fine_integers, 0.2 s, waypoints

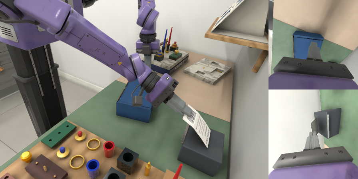R 738 -115 150, 91 -3 -42, -42 1 -91, 0. L 520 118 136, 13 3 -99, 97 20 14, 0. Base. Camera 736 -518 466, -33 76 -57, 89 44 8
73804,-11520,15038,-15024,15530,-9875,28,52029,11839,13566,19297,23665,1634,0,0,0,0

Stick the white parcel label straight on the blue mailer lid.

70275,-9832,15653,-15247,15211,-9677,0,52009,11844,13571,19297,23662,1637,11,5,0,-1
